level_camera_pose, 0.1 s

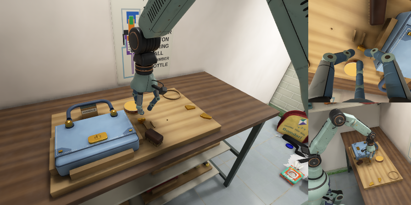R -24 360 497, 0 100 0, -97 0 -25, 27, tips 0 -22 147, 19 10 147, -18 11 147. Base. Camera 462, 2 56 83, 100 -4 0
R494590374500600500403500475027t500500500i500500500m500500500 B500500500

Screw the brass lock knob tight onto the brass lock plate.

R494592374500600500403500474027
